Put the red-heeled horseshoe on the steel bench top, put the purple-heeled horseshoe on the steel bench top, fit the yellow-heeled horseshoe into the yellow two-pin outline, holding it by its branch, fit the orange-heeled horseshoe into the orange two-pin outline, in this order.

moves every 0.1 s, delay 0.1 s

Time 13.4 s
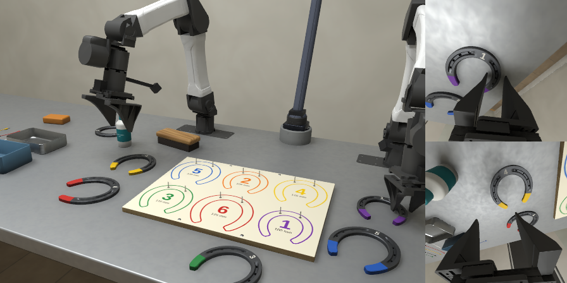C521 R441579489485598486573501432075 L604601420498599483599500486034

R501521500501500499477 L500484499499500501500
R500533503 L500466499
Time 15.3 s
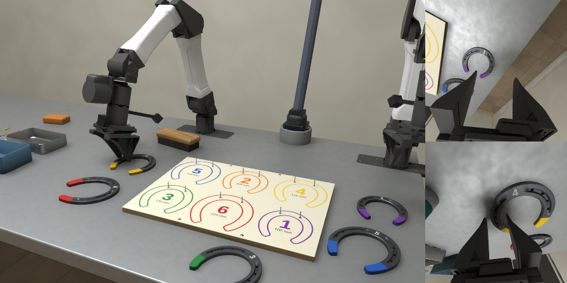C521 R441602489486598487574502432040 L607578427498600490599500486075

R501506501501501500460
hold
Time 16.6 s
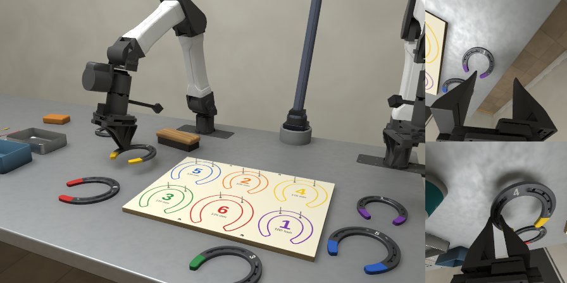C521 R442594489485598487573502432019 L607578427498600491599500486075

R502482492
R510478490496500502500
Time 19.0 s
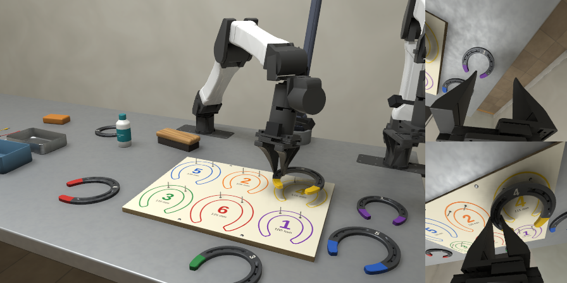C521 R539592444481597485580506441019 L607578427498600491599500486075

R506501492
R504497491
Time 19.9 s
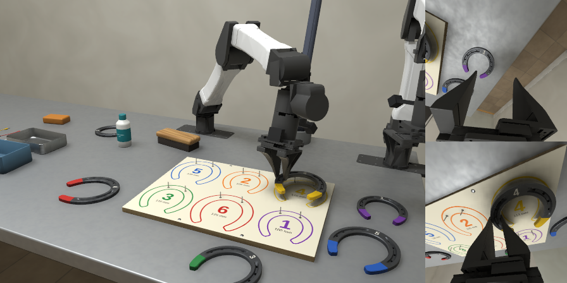C521 R540593444482597485580506441019 L607578427498600491599500486075

hold
R505486493495502496500
R504488494495504497500
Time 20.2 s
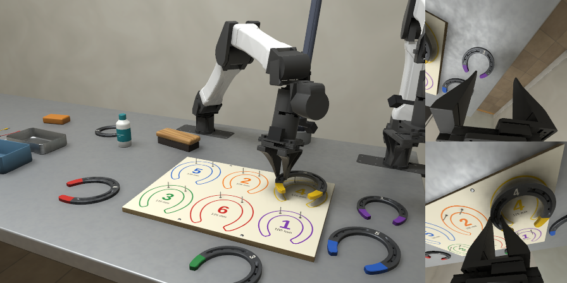C521 R540593443482597485580506441019 L607578427498600491599500486075

R504489495496504497500
hold
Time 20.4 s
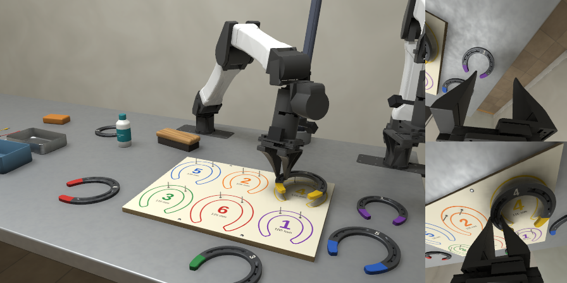C521 R540593443482597485579505439019 L607578427498600491599500486075

hold
R502496496498501498500
R501502497499500499500
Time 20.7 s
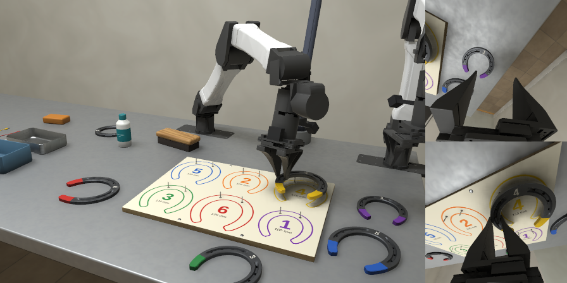C521 R540593443482597485579505438019 L607578427498600491599500486075

R501506498500500499500
R501507498501501499500
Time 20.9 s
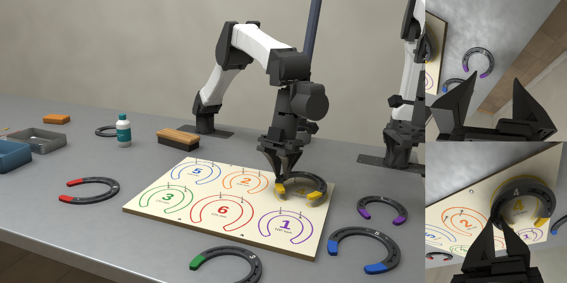C521 R539594444481597486579506439019 L607578427498600491599500486075

R501506497500501499500
hold
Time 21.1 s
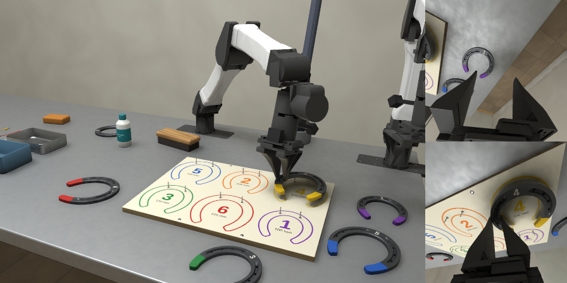C521 R539594444481597486579506438019 L607578427498600491599500486075

hold
R502494494497499498500
R503484492495498497500
R503482491494498497500
hold
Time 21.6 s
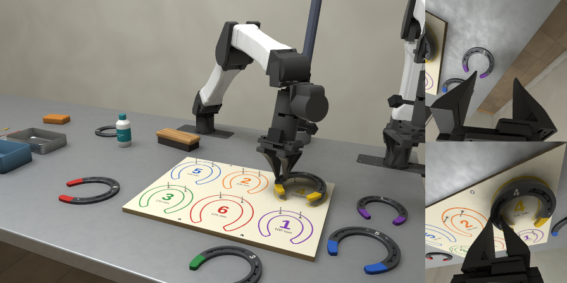C521 R539594444481597486579506439019 L607578427498600491599500486075

hold
R504482491494500497500
hold
R503482490
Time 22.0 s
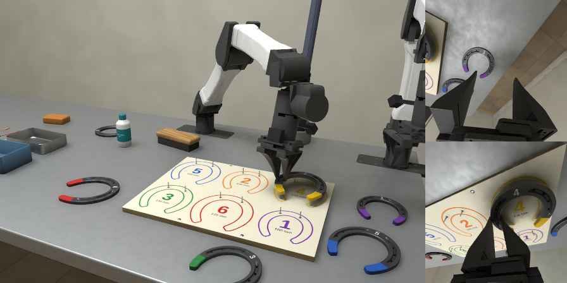C521 R540594444481597485579506440019 L607578427498600491599500486075

hold
hold
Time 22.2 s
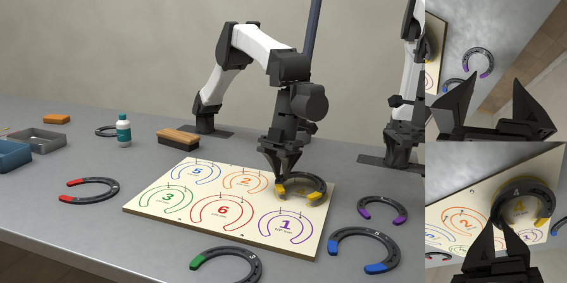C521 R539593443482597485579506440019 L607578427498600491599500486075

hold
R503486493495501497500
R503488494495502497500
hold
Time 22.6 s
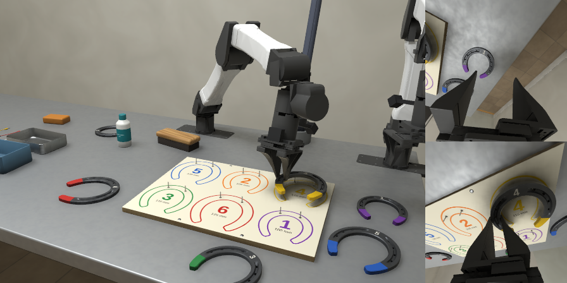C521 R540593443482597485579505439019 L607578427498600491599500486075

R502488494496502497500
hold
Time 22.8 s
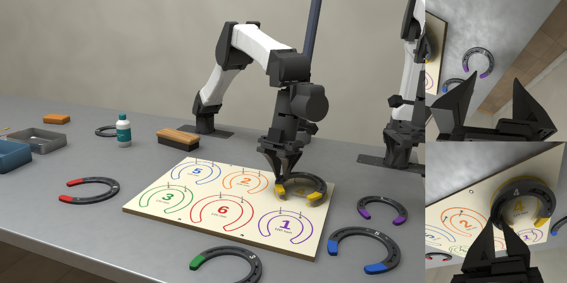C521 R540594443482597485579506439019 L607578427498600491599500486075

hold
R503494495497501498500
R502501496499500499500
R501504497500501499500
R502506497
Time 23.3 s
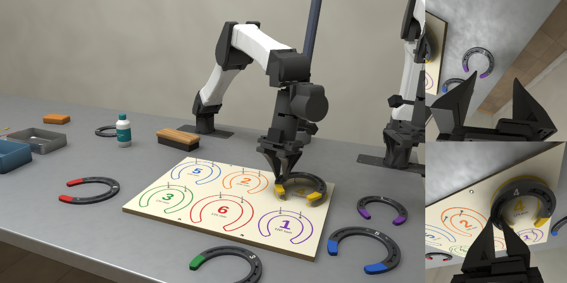C521 R539594443481597486579506439019 L607578427498600491599500486075

hold
R501505497
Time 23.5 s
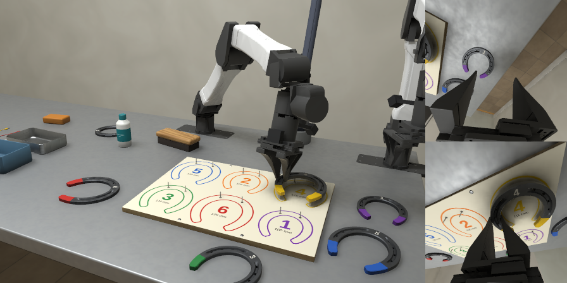C521 R540594443482597486579506439019 L607578427498600491599500486075

hold
hold
R503498496497499499500
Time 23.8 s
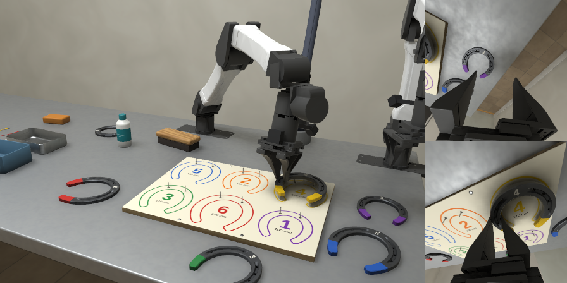C521 R540594443482597486579506439019 L607578427498600491599500486075

R505493494494498499500
R504493493493498499500
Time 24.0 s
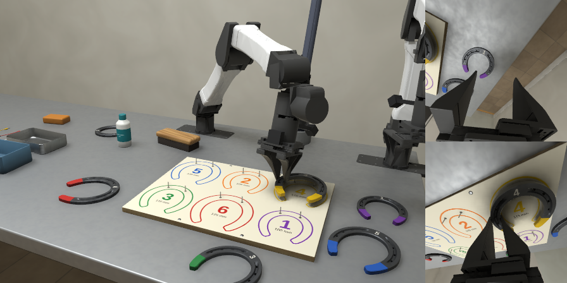C521 R540596443481597485580506440019 L607578427498600491599500486075

R504492492493498498500
R503491494494498499500
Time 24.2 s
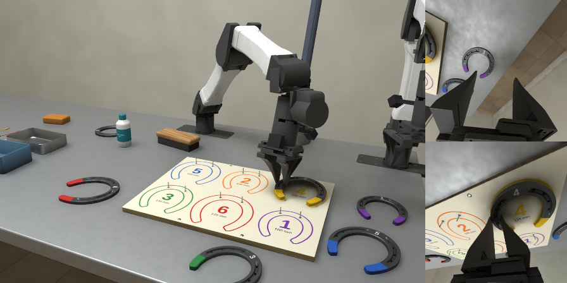C521 R540597443481597484580506440019 L607578427498600491599500486075

R502493495495498499516
R502493496
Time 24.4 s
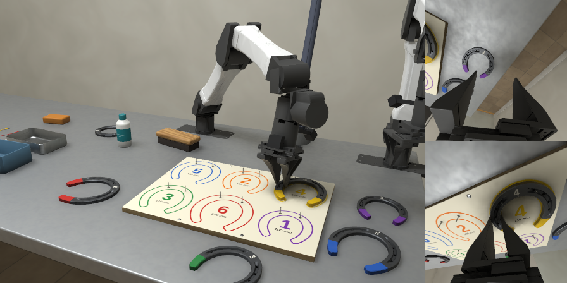C521 R540597443481597483580505441020 L607578427498600491599500486075

R502493496496499500500
hold
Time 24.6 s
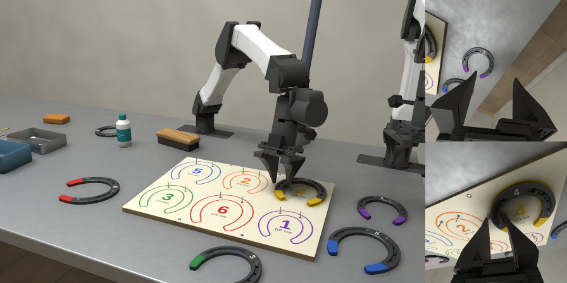C521 R540597443482597482581505441035 L607578427498600491599500486075

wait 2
R501492497498500500500
R499488498499500500500
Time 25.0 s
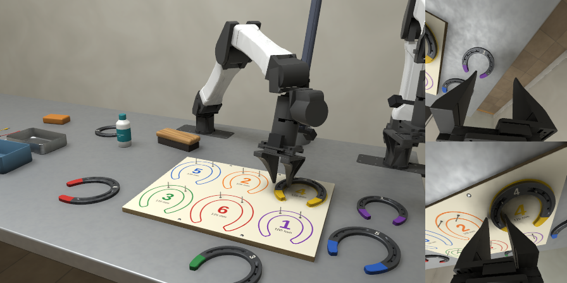C521 R540597443481597482581505441035 L607578427498600491599500486075

R493477499499501499500
R484469499499502497500
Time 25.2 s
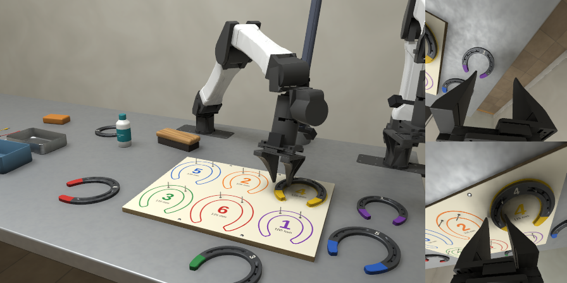C521 R539596443481597483580505441035 L607578427498600491599500486075

R466473501501504496500
R451481503502506495500
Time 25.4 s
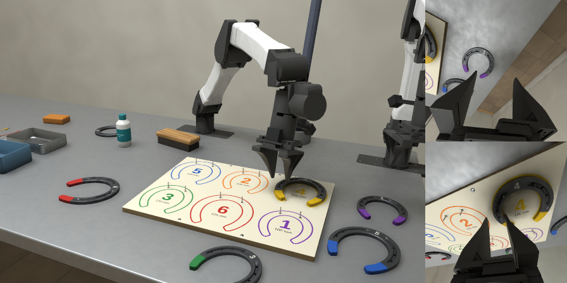C521 R536592444482597484579505439035 L607578427498600491599500486075

R443487508503507495500
R442490511504508495500
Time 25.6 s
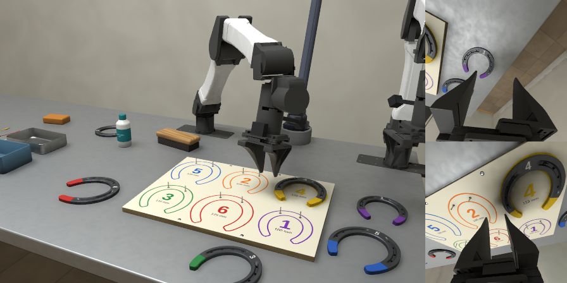C521 R525590444484598487576504435035 L607578427498600491599500486075

R445492514505508495500
R445493517505508495500
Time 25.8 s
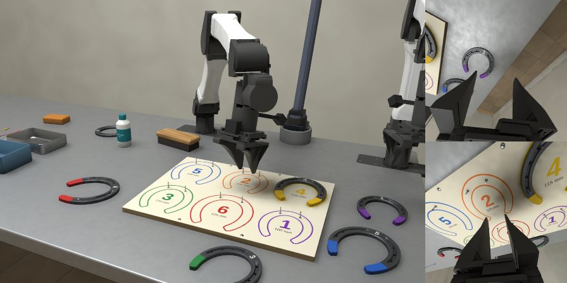C521 R514589446486599491572504431035 L607578427498600491599500486075

R445492519505509495500
R443491519505509495500
